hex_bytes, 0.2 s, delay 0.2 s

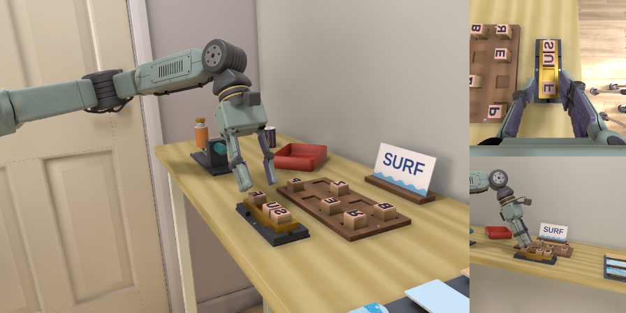R 26 231 645, 19 85 -49, -93 0 -37, 42. Camera 303, -2 28 96, 100 7 0

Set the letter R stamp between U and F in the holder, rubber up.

9796BB8A0800800800A6D
